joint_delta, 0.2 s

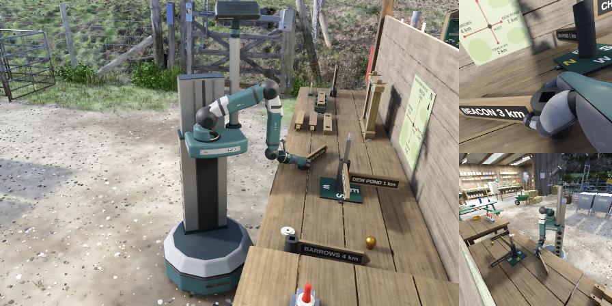R joints -83 60 120 -68 72, 93 566 25, -49 73 -48, 83 55 0, 11, tips 16 35 122, 21 63 123, 3 60 125. Torso joints 568. Base. Camera 1654 -299 931, -87 23 -44, 25 97 1

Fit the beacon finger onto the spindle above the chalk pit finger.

R501470519510498489t501519493i500494498m501486494 B500500500
